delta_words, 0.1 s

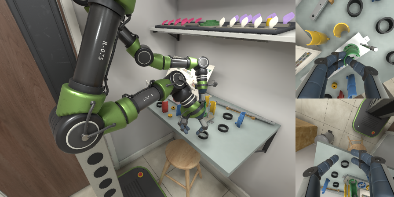R 158 448 450, 10 99 3, -86 7 51, 30, tips 0 -24 145, 12 23 147, -12 23 147. L 315 514 775, 16 98 7, -20 11 -97, 0, tips 0 7 144, 12 -5 146, -12 -5 146. Base. Camera 1484, -4 52 85, 100 8 0

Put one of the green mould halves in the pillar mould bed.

R right 0 tipaway 0 open 1t500500500i500500500m500500500 L right 1 down 6 tipaway 0t500490495i500509496m500508496 B500500500
